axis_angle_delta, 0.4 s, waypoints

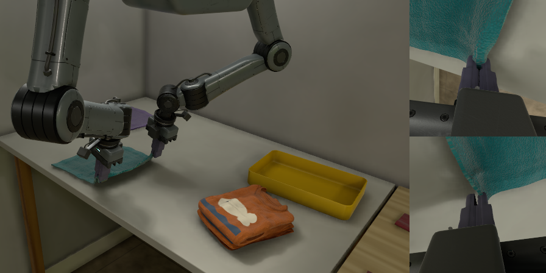R 213 -116 43, 26 -1 -97, 97 0 26, 3. L 213 106 42, 26 0 -96, -96 1 -26, 5. Base. Camera -602 693 612, 56 -73 -40, -78 -63 6

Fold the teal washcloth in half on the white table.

right position: 2.4 0.1 2.5; rotation: 0.09 1.00 0.02 2.6; gripper: 0.0
left position: 2.2 0.1 2.3; rotation: -0.09 0.98 0.20 2.3; gripper: 0.6
base: 0.0 0.0 0.0
